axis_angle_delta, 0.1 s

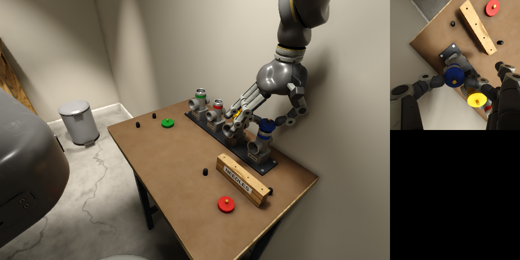R 601 -194 149, 0 0 -100, -52 85 0, 36, tips 0 -32 158, 30 95 176, 0 27 160, -30 108 171. Camera 118 -279 458, 65 45 -61, 58 -81 3

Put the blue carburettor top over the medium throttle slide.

position: 0.0 0.0 -1.0; rotation: 0.72 0.42 0.55 0.9; gripper: 2.1; thumb: 0.0 0.8 -0.3; index: 0.0 0.0 0.0; middle: 0.0 -1.1 -0.5; ring: 0.0 0.1 -0.1
